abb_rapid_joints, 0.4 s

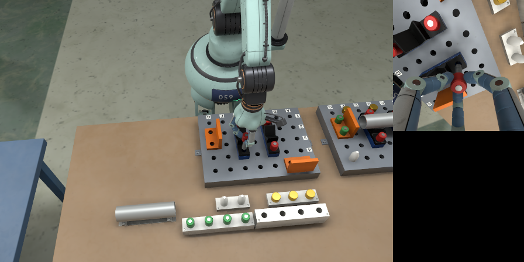R joints 1 11 124 -1 37 60, 374 -7 151, 1 -1 -100, 50 -87 1, 19, tips 0 -17 146, 15 9 145, -15 8 145. Torso joints 282. Base. Camera 921 -195 961, -59 4 -81, 10 99 -3
MoveAbsJ [0.7,10.8,123.9,-0.6,37.4,60.1], vmax, fine, tool0;
g_MoveTo 18.9;
Set_thumb [0.0,-17.3,145.6];
Set_index [15.4,8.9,145.4];
Set_middle [-15.4,7.7,145.2];
Set_torso [282.1];
Set_base [0.0,0.0,0.0];

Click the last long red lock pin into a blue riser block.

MoveAbsJ [1.2,12.9,124.8,0.6,34.2,58.5], vmax, fine, tool0;
g_MoveTo 4.0;
Set_thumb [0.0,-3.2,138.6];
Set_index [-3.1,-2.1,134.4];
Set_middle [1.7,-2.2,135.2];
Set_base [-0.2,0.1,0.0];
